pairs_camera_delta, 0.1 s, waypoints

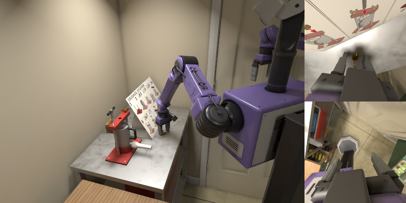R 572 -129 980, 6 90 44, 94 -20 28, 94. L 77 195 1205, 6 90 44, 81 -30 51, 48. Base. Camera 722, -6 -90 -43

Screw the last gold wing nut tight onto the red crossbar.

R: position x=-1 y=+0 z=+0 | L: position x=+0 y=+0 z=+0 rotation rx=-0.4 ry=-0.3 rz=+0.1 grip=-47 | base forward=+0 left=+0 turn_left=+0.0
